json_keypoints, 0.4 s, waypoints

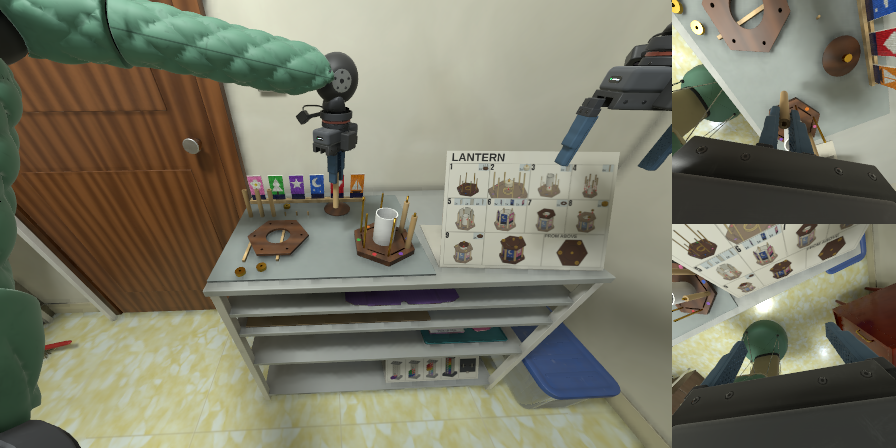R 561 -356 321, 0 0 -100, 0 -100 0, 110. L 670 99 211, 1 0 -100, 88 -47 0, 14. Base. Camera 146 12 447, 80 13 -59, 16 -99 0
{"right": {"points": [561.4, -356.1, 440.6, 561.2, -291.1, 320.6, 561.0, -421.1, 320.6]}, "left": {"points": [669.9, 98.9, 330.9, 685.5, 91.3, 210.9, 655.4, 107.5, 210.8]}, "base": [0.0, 0.0, 0.000]}

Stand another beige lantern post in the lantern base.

{"right": {"points": [561.3, -356.1, 440.4, 561.0, -291.2, 320.4, 560.9, -421.2, 320.5]}, "left": {"points": [607.9, -28.1, 383.1, 621.4, -35.3, 263.1, 594.9, -21.1, 263.1]}, "base": [0.1, 0.0, 0.000]}
